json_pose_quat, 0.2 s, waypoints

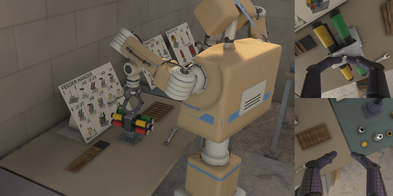R 388 -367 243, 34 -6 -94, -17 -99 0, 34, tips 0 -26 146, 0 25 146. L 415 119 129, 0 0 -100, -15 -99 0, 7, tips 0 13 129, 0 -11 130. Base. Camera -615 1138 894, 61 -67 -43, -72 -69 4
{"right": {"position": [0.388, -0.367, 0.243], "rotation": [0.014, 0.981, -0.082, 0.173], "gripper": 0.034, "thumb": [0.000, -0.026, 0.146], "index": [0.000, 0.025, 0.146]}, "left": {"position": [0.415, 0.119, 0.129], "rotation": [0.000, 0.997, -0.076, 0.000], "gripper": 0.007, "thumb": [0.000, 0.013, 0.129], "index": [0.000, -0.011, 0.130]}, "base": [0.000, 0.000, 0.000]}

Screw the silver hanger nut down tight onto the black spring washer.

{"right": {"rotation": [0.015, 0.981, -0.082, 0.173], "thumb": [0.000, -0.025, 0.146]}, "left": {"position": [0.414, 0.119, 0.127], "rotation": [0.000, 0.940, -0.340, -0.001], "gripper": 0.000, "thumb": [0.000, 0.005, 0.125], "index": [0.000, 0.002, 0.123]}}
